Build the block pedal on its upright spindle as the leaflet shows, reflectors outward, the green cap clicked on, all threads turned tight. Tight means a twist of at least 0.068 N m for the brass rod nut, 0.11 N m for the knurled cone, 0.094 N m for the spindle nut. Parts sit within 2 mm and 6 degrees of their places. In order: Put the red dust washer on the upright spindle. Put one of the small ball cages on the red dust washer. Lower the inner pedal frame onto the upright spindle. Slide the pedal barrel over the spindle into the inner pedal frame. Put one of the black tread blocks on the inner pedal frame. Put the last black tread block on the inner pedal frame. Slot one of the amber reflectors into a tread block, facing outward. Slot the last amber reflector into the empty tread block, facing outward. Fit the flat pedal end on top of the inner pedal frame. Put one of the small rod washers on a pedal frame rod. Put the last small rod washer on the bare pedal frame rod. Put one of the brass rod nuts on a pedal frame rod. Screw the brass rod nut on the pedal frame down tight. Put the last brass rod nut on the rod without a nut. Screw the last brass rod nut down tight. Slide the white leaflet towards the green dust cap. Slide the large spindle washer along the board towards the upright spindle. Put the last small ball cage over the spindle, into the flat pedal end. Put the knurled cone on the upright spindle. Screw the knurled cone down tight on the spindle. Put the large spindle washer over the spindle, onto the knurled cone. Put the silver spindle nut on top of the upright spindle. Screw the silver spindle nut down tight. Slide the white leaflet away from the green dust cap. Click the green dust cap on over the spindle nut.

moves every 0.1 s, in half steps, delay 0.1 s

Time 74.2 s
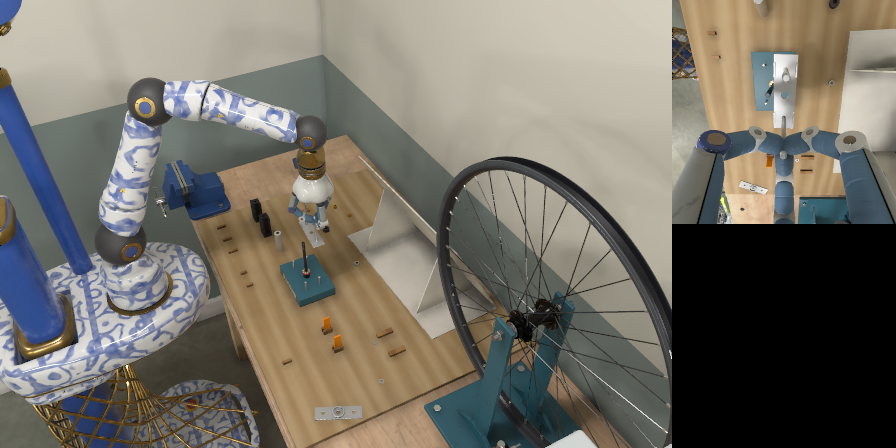C542 R476729509498600504600503494000t500492632i506504632m493505633e398649511

R495500497
R491500495501498498500
R489500494499498497500
R489500494498498499500
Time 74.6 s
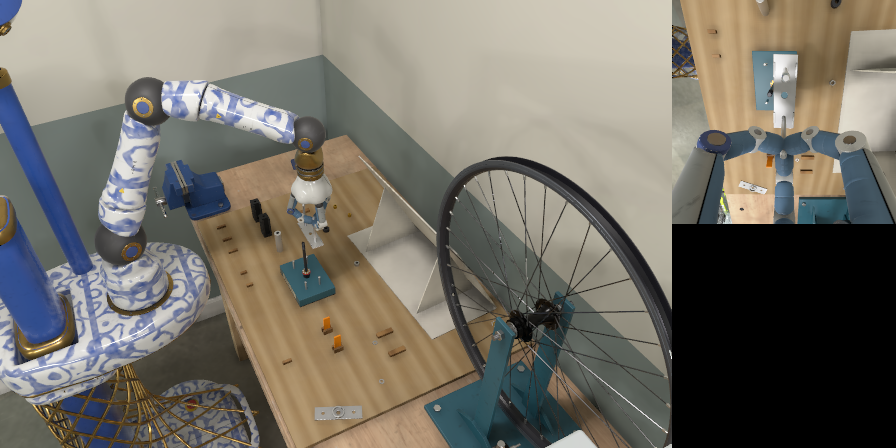C542 R474729508499600504600501495000t500492632i507504632m493505633e396648510

R489500494498498499500
R489500494498498499500
R488500493
R489500494498498499500
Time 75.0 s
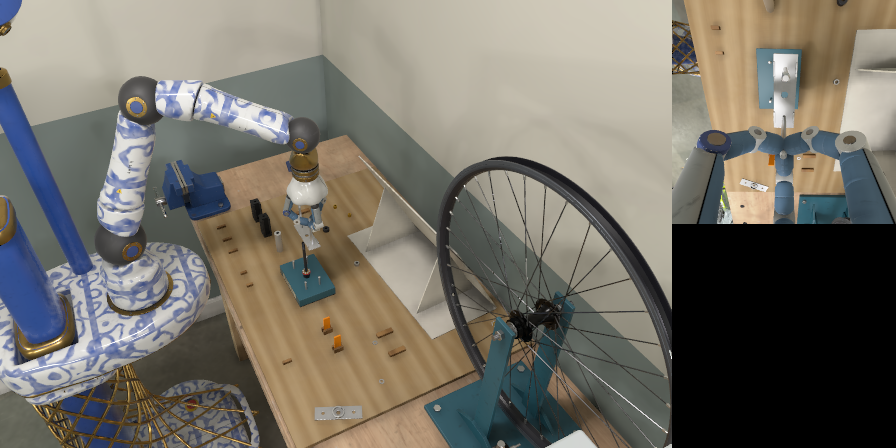C542 R472730507499600502600501496000t500492632i507504632m493505633e394647508

R491500495
R489502494498498499500
R493504496
R496508498
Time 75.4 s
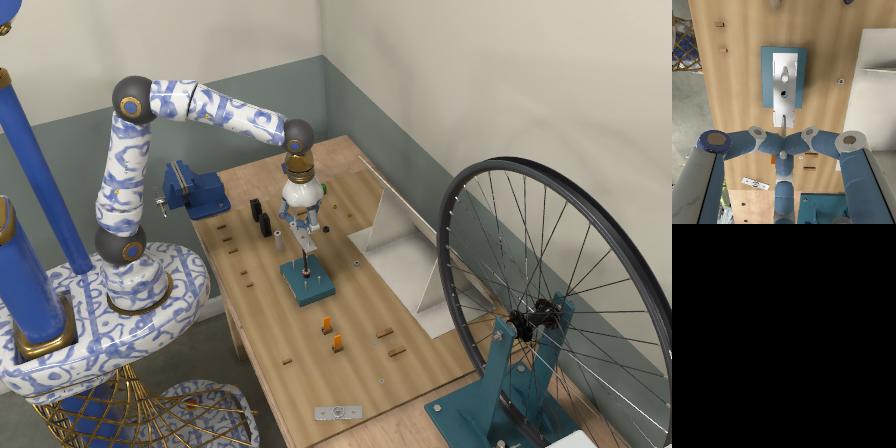C542 R470730506500600501600500497000t500492632i507504632m493505633e392646507

R500510500
R500508500
R500504500
R500504500
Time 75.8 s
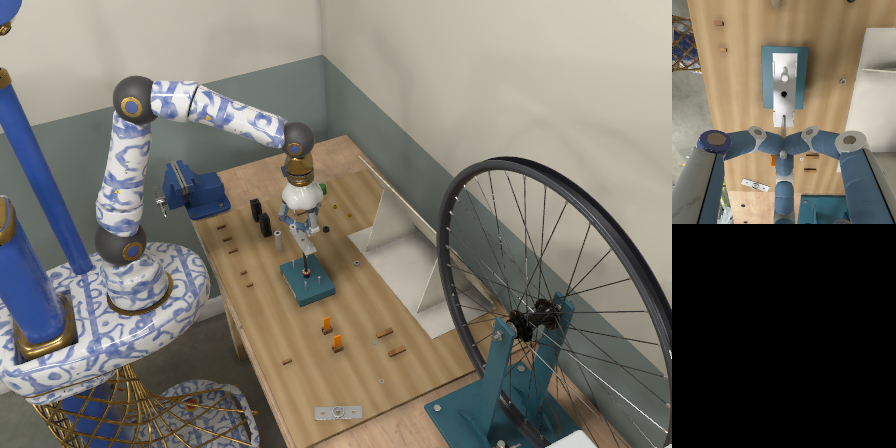C542 R470732506500600501600500497000t500492632i507504632m493505633e392646508

R500504500
R500504500i487493488m515489485
R500504500
R500506500
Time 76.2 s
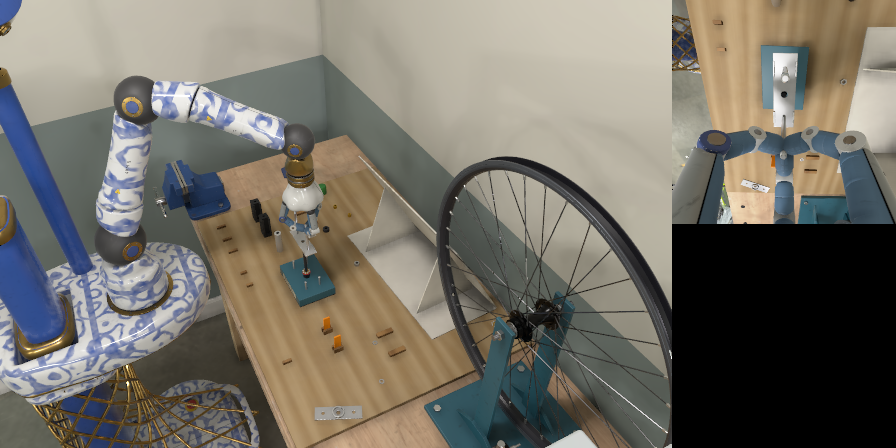C542 R470733505500600501600500497000t500492632i507504632m493505633e393646508

R499498502
hold
hold
hold
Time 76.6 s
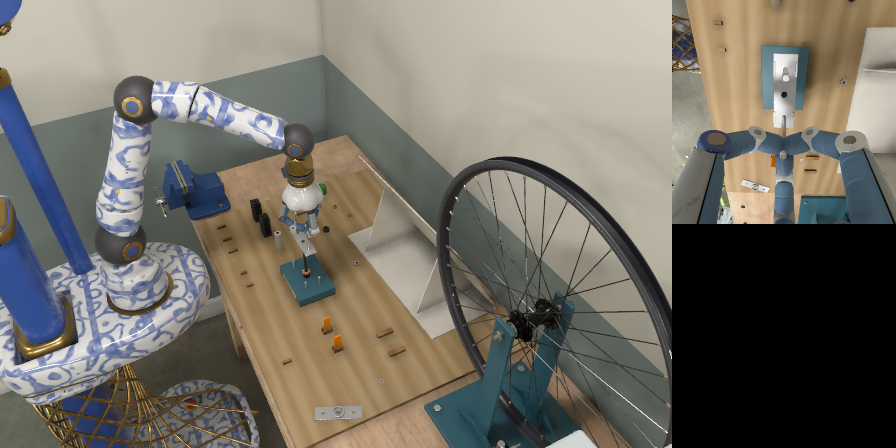C542 R470733506500600501600500497001t500492632i507504632m493505633e393646508

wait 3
R500502500
hold
R500502500
R500502500
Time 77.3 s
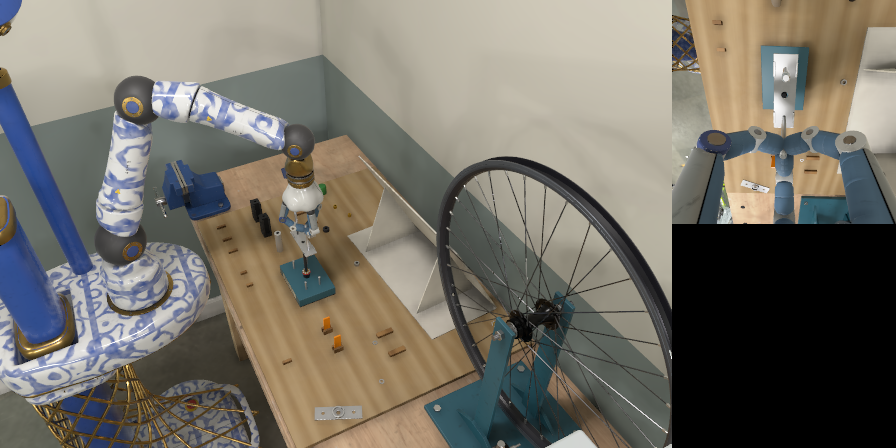C542 R470733506500600501600500497001t500492632i507504632m493505633e393646508

hold
R500504500
R498508499
R498510499
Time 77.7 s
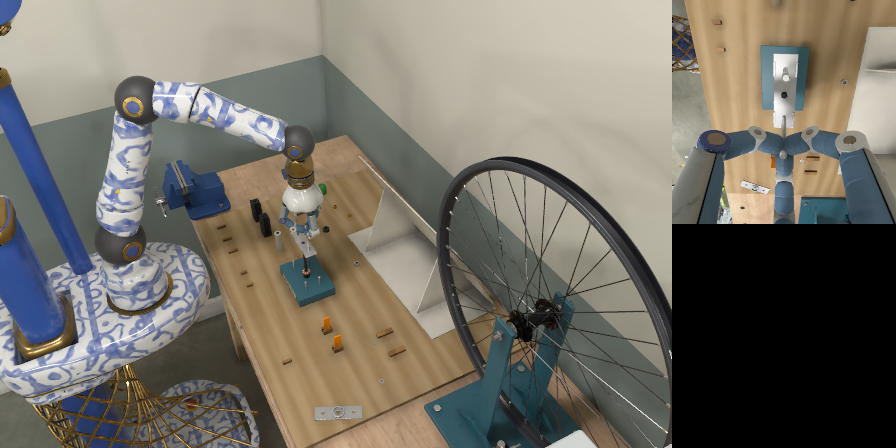C542 R470735506500600501600500497001t500492632i507504632m493505633e393646508

hold
R500500500
hold
hold
R500516500
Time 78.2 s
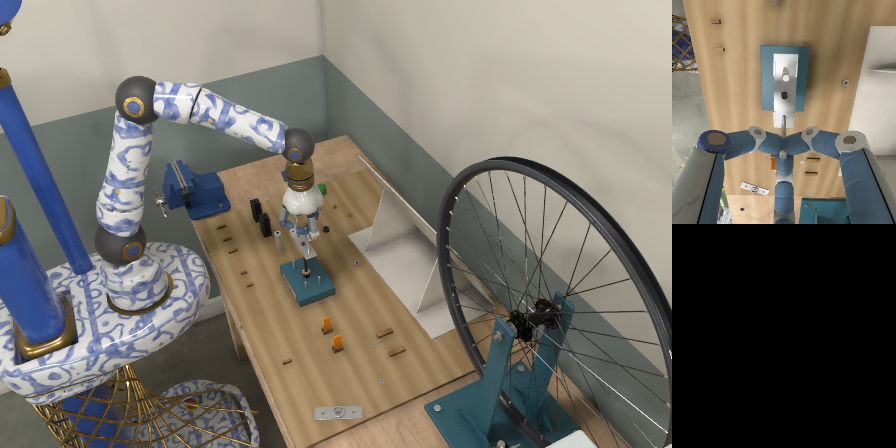C542 R470736506500600501600500497001t500492632i507504632m493505633e393646508

R500532500
R500546500
R497554501
R496568507i487491489m517490487
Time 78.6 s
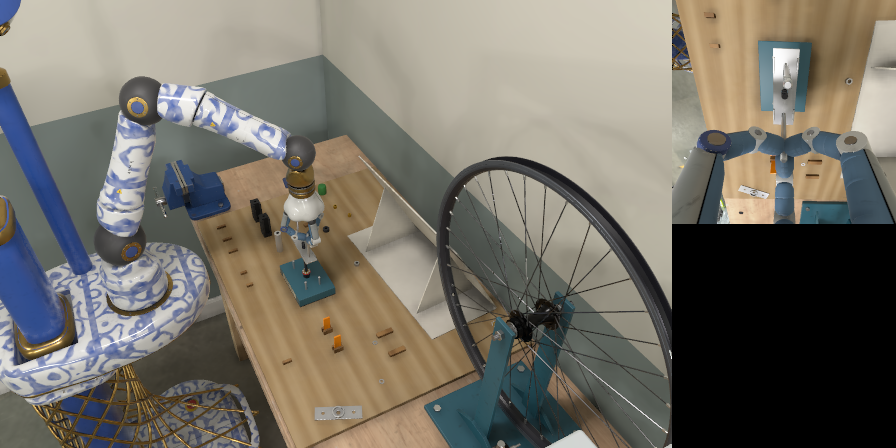C542 R471740504501600501600499497002t500492631i505505630m491506631e395647509

R496574516
R497564514
R496540507i490492491m517484485
R497518501i490493490m512487489
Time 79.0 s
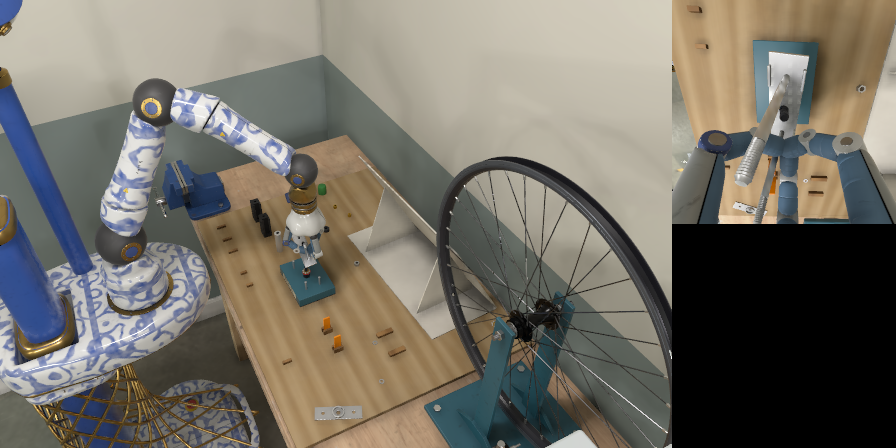C542 R470753506500600501600501497000t500493630i503503630m496508631e400650512

Rm513487488
R499502497t500510494i489493489
Rt500510493
R499500497m514489487
R499488497499502497500t500505496i494497493m508492492
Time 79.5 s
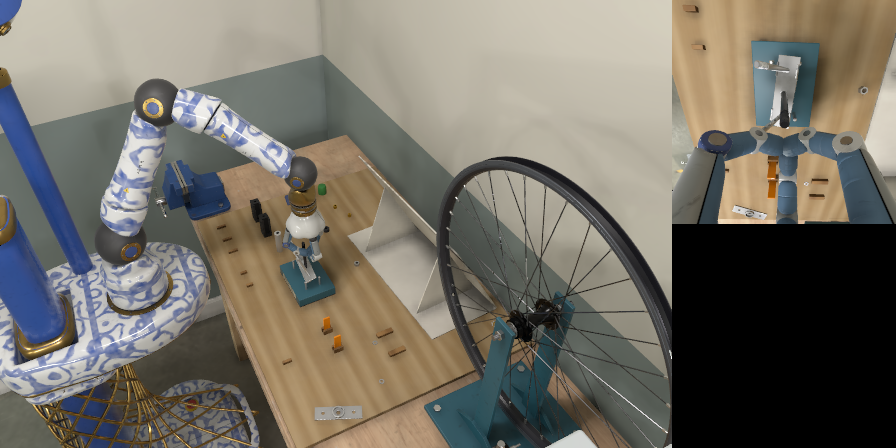C542 R470754506500600501600500497000t500493631i504502631m496507632e400650512

R497474496500504496500t500494500i506503499m495499498
R492472498504514488500t500486502i514507502m487504501
R485478499507522483500t500486502i514508502m485505501
R479488498508528480500i510506502m489504502
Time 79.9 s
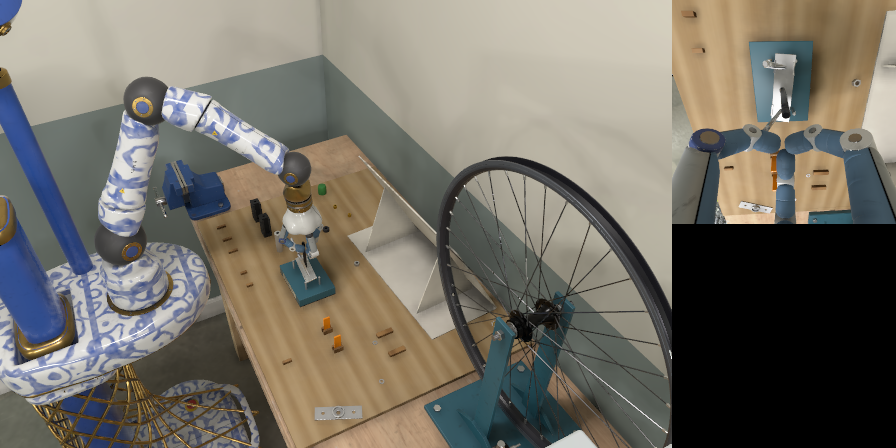C542 R469749505508600503599493487018t500482632i515507632m486509632e394647509

R475494496509528478500t500497500i504503501
R475498496511528479500
R474500498512528481500
R474500498512528481500i499500500m501500500
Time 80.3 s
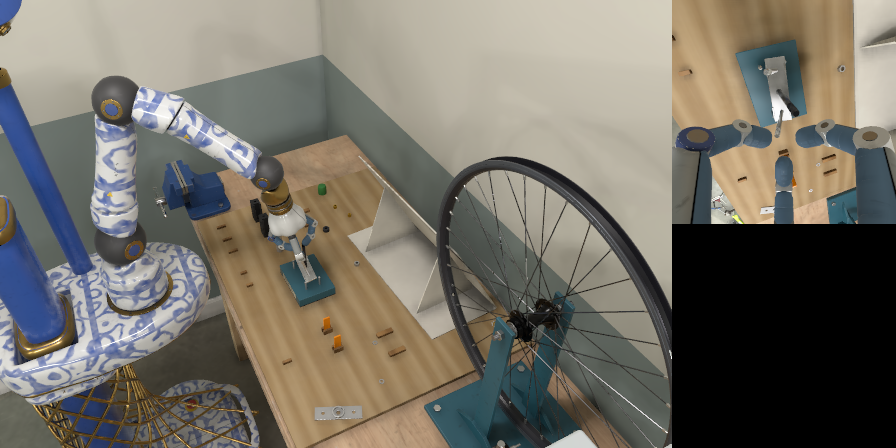C542 R464748505524597508592480466027t500478632i519510633m481511632e382642499

R476500499511524483500
R485500499508514489500
R496500500
hold
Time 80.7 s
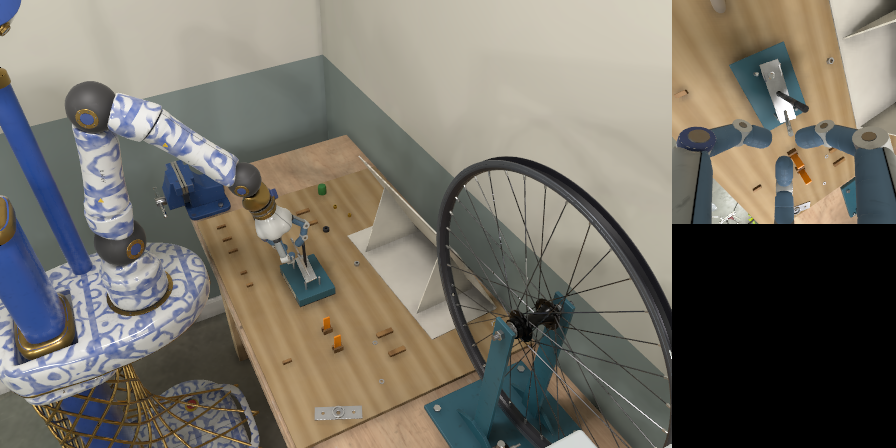C542 R461748504533594510585475455026t500479632i518510632m482511632e376640492

hold
R509506500495500509500
R519516503494500515500
R522526505495498513500
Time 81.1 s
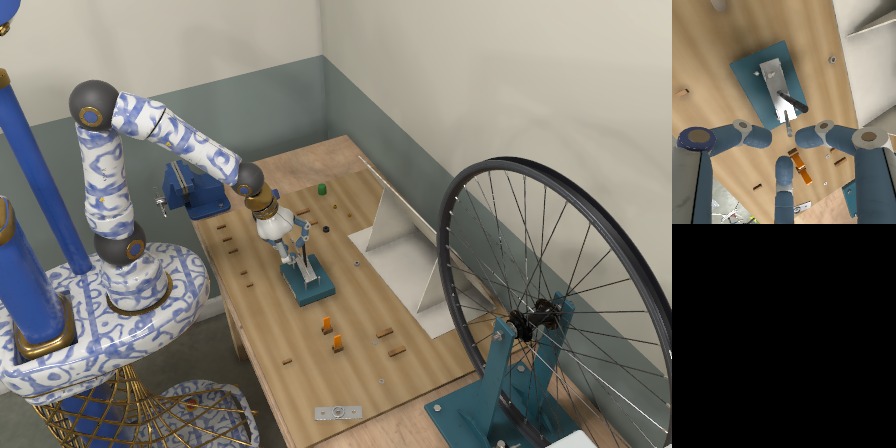C542 R462749505529595508586477455026t500479632i518510632m482511632e378641494

R514528503496498507500
R508526497
R506522501
R504514500
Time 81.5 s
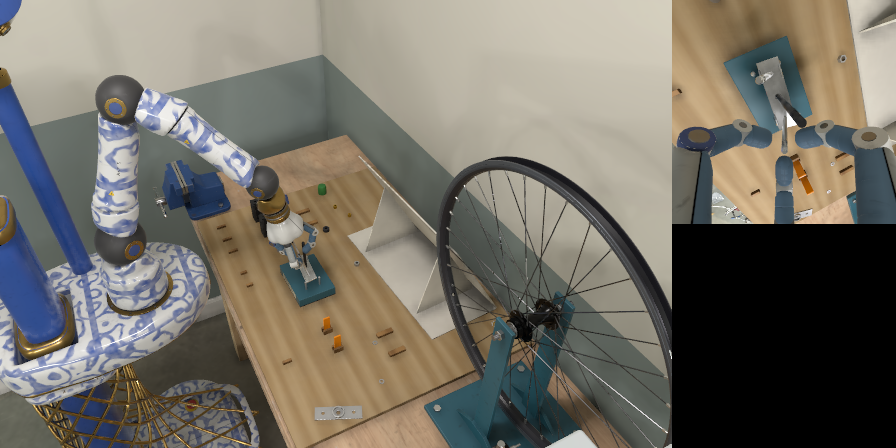C542 R465755505524597507588481456026t500479632i518510632m482511632e386643504

hold
hold
hold
R500500500t500503500i498499500m502499500
Rt500505500i496498500m504497500
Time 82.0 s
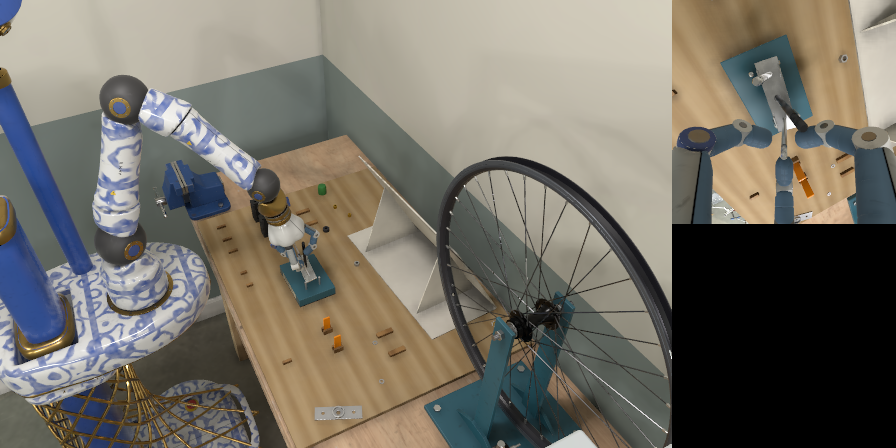C542 R466756505525597507588481456025t500479632i518510632m482511632e387644505

Ri496498500
Rt500504500i496498500m504497500
Rt500504500i496498500m504498500
Ri496498500m504498500
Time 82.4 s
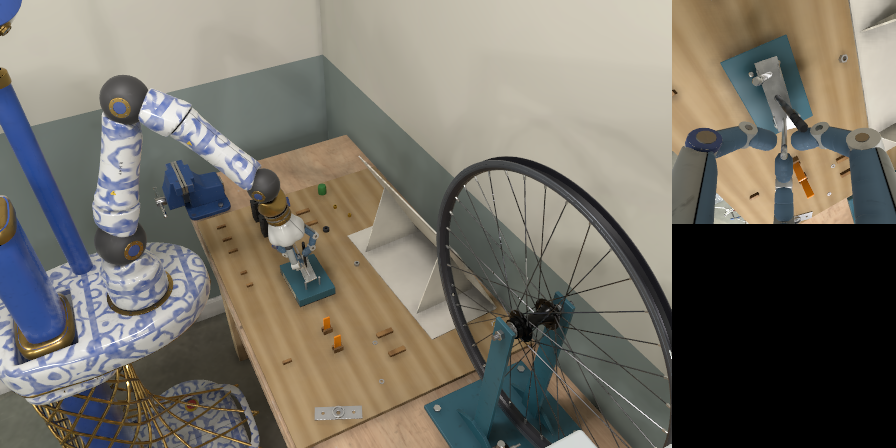C542 R465756505525597507588481456014t500485632i513508633m487507632e387644505

Rt500504500i496497500m504498500
Rt500504500i496497500m504498500
Rt500504500i496497500m504498500
Rt500504500i496498500m504498500
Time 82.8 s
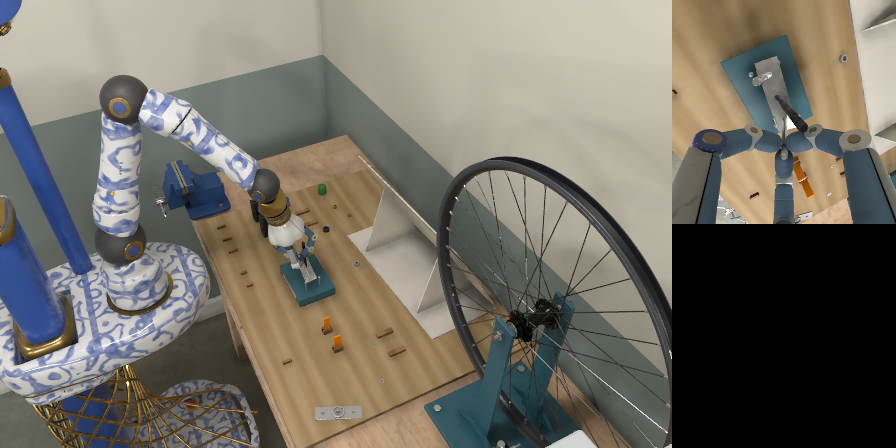C542 R466756505525597507588481456005t500490632i509505633m491505633e387644505

Rt500504500i499500500m499500500
Rt500500499i499500499m501499499
Rt500504497i493496495m507496495
Rt500507494i487493490m513492490
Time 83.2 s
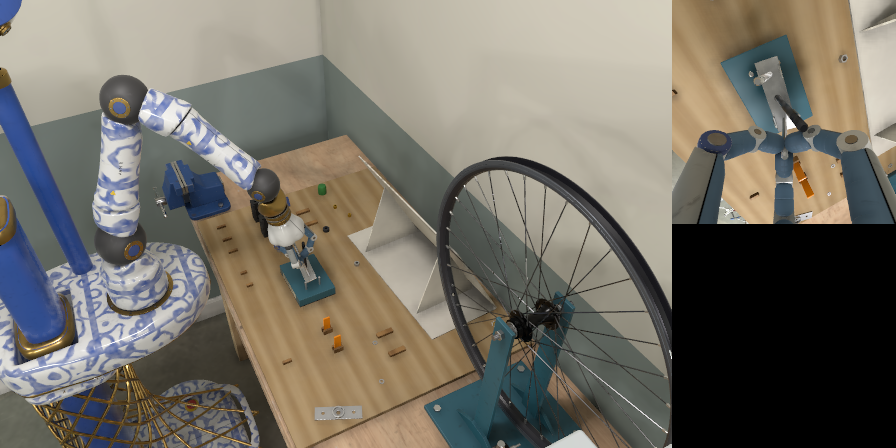C542 R466756505525597507588481456002t500491632i507504633m492505632e387644505

Rt500509493i486492488m514492488
hold
hold
Rm514492488
R502498501500500504500
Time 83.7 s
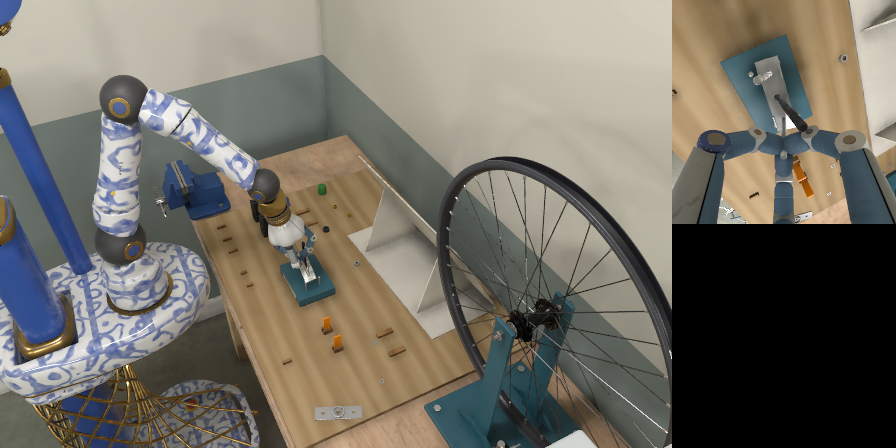C542 R466756505525597507588480456001t500492631i507504632m492504632e387644505

R506498501500498509500
R509496500499496511500
R509496500499496511500
R507496499499498511500e521510520
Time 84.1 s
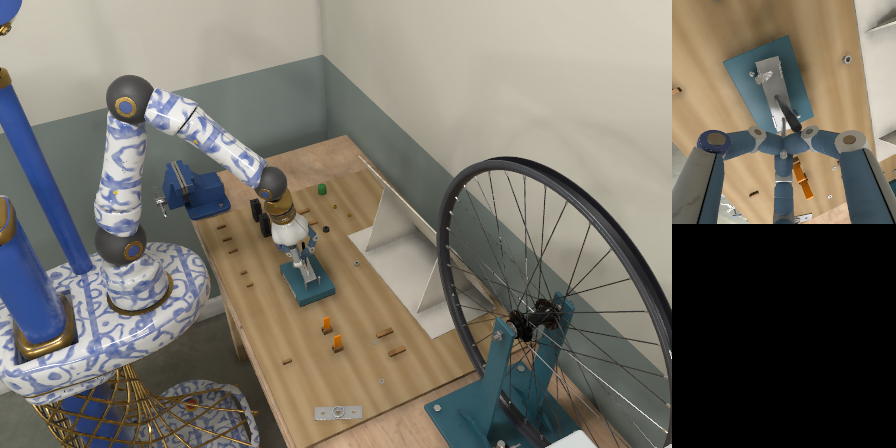C542 R467756505519598506590485458001t500492632i507504632m492504632e390645506

R509496500501498512500t500509493i486493488m515492487
R509496500499496511500i486492488
R507496499499496511500t500510493m516492487
R506496501499496511500
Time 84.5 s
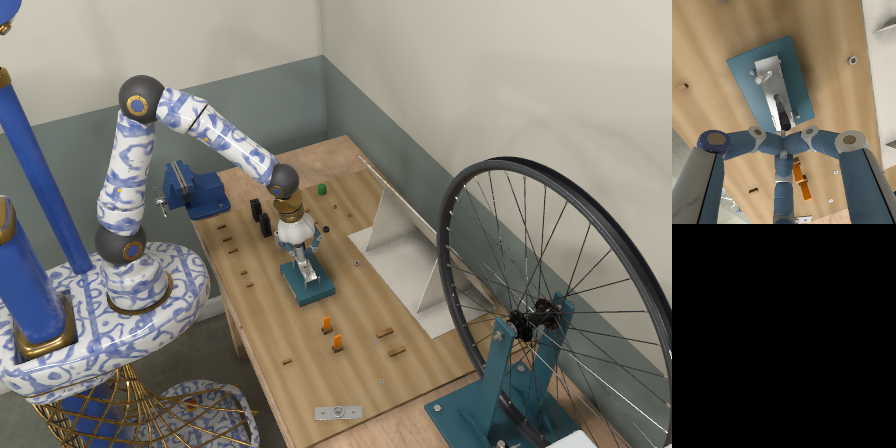C542 R468755505511599506591492460001t500492632i507504632m492504632e394647510

R507498499502496510500
R509498500502498510500
R509498500499498511500
R506498501499496511500
